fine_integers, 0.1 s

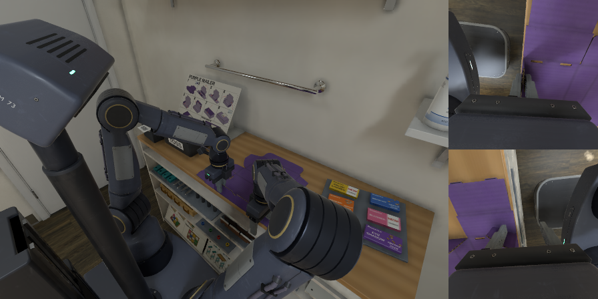R 356 -112 812, 0 0 -100, -100 1 0, 71. L 378 100 814, 0 -1 -100, 100 2 0, 8. Base. Camera -38 -356 1433, 57 59 -58, 70 -71 -3
35558,-11178,81218,22147,-22272,-51,7142,37822,10028,81381,21938,22377,-15,839,0,0,0

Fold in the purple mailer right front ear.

37311,-8162,81249,22166,-22291,119,6242,37773,10044,81324,22085,22334,27,0,5,-12,1
